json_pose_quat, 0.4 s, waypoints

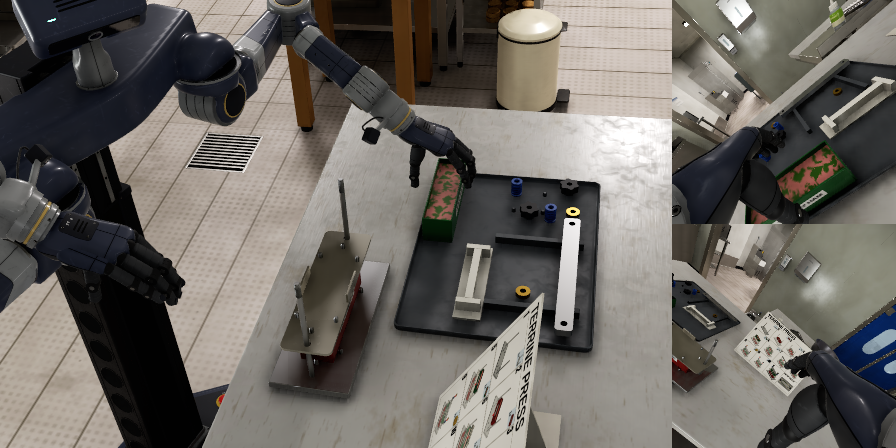R 371 -325 392, 18 8 -98, 91 38 20, 96, tips 15 -12 123, 21 106 124, 4 106 125, -13 107 122, -28 104 102. L 465 383 95, 14 4 -99, -96 -24 -14, 91, tips 15 6 124, 21 -100 125, 4 -100 125, -13 -100 122, -28 -97 106. Base. Camera 1066 -862 1151, -44 63 -64, 86 50 -10
{"right": {"position": [0.371, -0.325, 0.392], "rotation": [0.054, 0.552, 0.828, 0.083], "gripper": 0.096, "thumb": [0.015, -0.012, 0.123], "index": [0.021, 0.106, 0.124], "middle": [0.004, 0.106, 0.125], "ring": [-0.013, 0.107, 0.122], "little": [-0.028, 0.104, 0.102]}, "left": {"position": [0.465, 0.383, 0.095], "rotation": [0.057, -0.786, 0.614, -0.042], "gripper": 0.091, "thumb": [0.015, 0.006, 0.124], "index": [0.021, -0.100, 0.125], "middle": [0.004, -0.100, 0.125], "ring": [-0.013, -0.100, 0.122], "little": [-0.028, -0.097, 0.106]}, "base": [0.000, 0.000, 0.000]}

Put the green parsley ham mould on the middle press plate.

{"right": {"position": [0.371, -0.325, 0.391]}, "left": {"position": [0.460, 0.408, 0.084], "rotation": [0.059, -0.788, 0.611, -0.045], "gripper": 0.090, "thumb": [0.015, 0.006, 0.125], "index": [0.021, -0.099, 0.125], "middle": [0.004, -0.099, 0.125], "little": [-0.028, -0.100, 0.105]}}
